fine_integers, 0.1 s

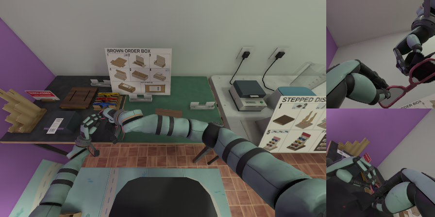R 417 250 886, 17 40 -90, 56 72 42, 0, tips 11 33 104, 19 42 105, 4 41 106. L 436 308 873, 83 -56 2, -5 -11 -99, 0, tips 13 -34 105, 18 -43 106, 4 -45 105. Base. Head 0 45. Camera 150 0 1340, 59 0 -81, 0 -100 0
41738,24984,88558,9473,28698,6861,0,1141,3316,10396,1865,4209,10546,394,4129,10552,43604,30823,87251,-9683,15877,-17238,0,1286,-3368,10450,1784,-4345,10555,364,-4510,10536,0,0,0,14,7859

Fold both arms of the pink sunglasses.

41615,24492,88131,9486,28683,6863,0,1387,4226,10077,1663,3239,10193,420,3686,10390,43605,30720,87314,-9677,15874,-17267,58,1889,-6092,9046,1579,-2477,9582,376,-3614,10082,1,6,-1,17,7855
